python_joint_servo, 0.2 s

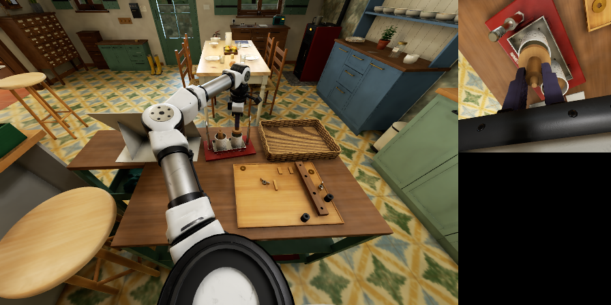R joints -29 103 93 71 77 92 57, 855 -69 169, 0 1 -100, -99 14 0, 20. Torso joints 617. Base. Camera 250 -3 608, 68 -3 -73, -4 -100 0
arm.servo_j([-0.513, 1.795, 1.624, 1.239, 1.345, 1.600, 0.987])
arm.gripper.move(0.020)
torso.move(0.617)
base.move(0.000, 0.000, 0.000)

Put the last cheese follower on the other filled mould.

arm.servo_j([-0.515, 1.794, 1.624, 1.243, 1.345, 1.600, 0.985])
arm.gripper.move(0.000)
